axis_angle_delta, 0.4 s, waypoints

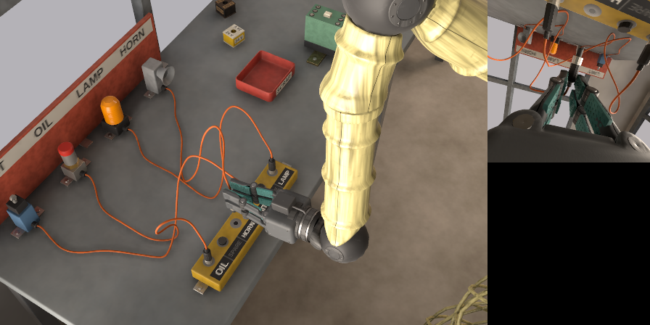R 684 -132 997, 90 -42 -13, 42 91 -1, 15. Camera 561 513 1953, 10 -60 -79, -99 -11 -4

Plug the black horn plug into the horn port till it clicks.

position: -0.4 0.2 -2.6; rotation: -0.44 -0.89 -0.14 3.7; gripper: 0.0
